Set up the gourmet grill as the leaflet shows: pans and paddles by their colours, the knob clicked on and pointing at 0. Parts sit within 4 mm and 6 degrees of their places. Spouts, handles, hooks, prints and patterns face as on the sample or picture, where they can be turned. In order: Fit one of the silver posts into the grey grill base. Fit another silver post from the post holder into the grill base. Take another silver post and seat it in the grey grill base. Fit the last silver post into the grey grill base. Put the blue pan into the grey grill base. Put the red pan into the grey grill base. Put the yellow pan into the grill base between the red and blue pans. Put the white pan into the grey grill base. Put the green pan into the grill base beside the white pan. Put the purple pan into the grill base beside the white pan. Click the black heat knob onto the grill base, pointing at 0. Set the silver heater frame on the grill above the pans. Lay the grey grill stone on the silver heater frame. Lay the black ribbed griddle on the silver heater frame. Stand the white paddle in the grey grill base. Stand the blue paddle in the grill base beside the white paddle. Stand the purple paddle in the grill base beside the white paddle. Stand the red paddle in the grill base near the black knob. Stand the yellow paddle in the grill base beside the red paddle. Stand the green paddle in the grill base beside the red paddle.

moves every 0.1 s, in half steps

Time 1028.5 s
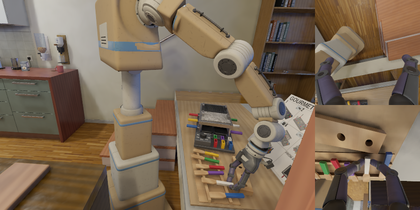C521 R573621368468595504491502400011t500486647i500513647e559512380 L444586572500600500526499596126t500590636i500410637e410480599

Rt500508496i500486494
R498494499t500516492i500475487
R497480500501500498500t500518491i500473485
R496464499501500496500t500519490i500473484
R493448500498502486500t500520490i500471483
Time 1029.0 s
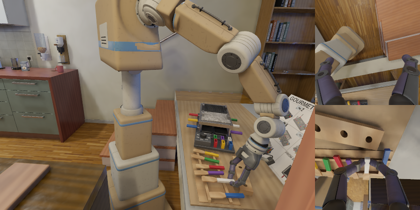C521 R573617368471596504491502400007t500487645i500511646e559507374 L444586572500600500526500596126t500590636i500410637e410480599

R494438501496504475500t500521490i500469482
R500430507497504468500t500522489i500468481
R500426517498502463500
R501430528498504463500t500521489
R504434538498504463500
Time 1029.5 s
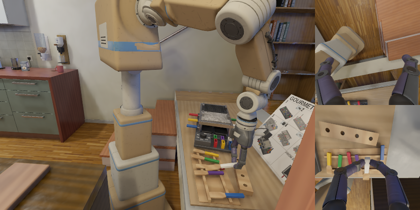C521 R574599372501600501488501401007t500487645i500511646e548487351 L444586572500600501526499596126t500590636i500410637e410480599

R508444549496504462500
R514454558496504462500
R516466565495504464500
R518476566493504462500
R517484570494504461500
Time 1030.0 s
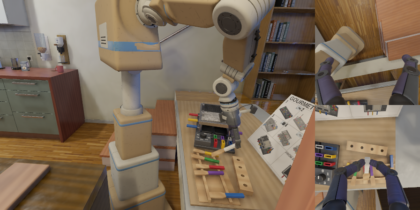C521 R580590388535594495484501401007t500487645i500511646e545484348 L444586572500600501526499596126t500590636i500410637e410480599

R517490570494504461500
R520492570492504461500
R520492573492504461500
R519494574493506462500
R518494569492506461500
